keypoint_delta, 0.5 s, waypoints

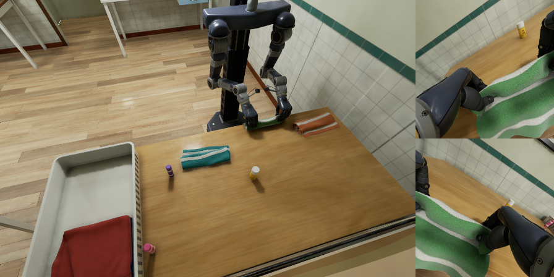R 285 890 767, 26 93 -28, 24 -34 -91, 7, tips 19 32 125, 23 56 127, 2 52 128, -13 48 122, -28 49 109. L 452 890 813, -8 93 -36, -24 34 91, 6, tips 21 -31 125, 21 -54 127, 2 -50 127, -12 -46 121, -28 -49 109. Base. Camera 1733, -1 80 59, 100 1 0

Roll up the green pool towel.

R510506461495504518492513530t500534485i496476489m502487492r500499499l500500500 L511506461493504519491512529t499464485i498523490m502512493r500502499l500500500 B500500500
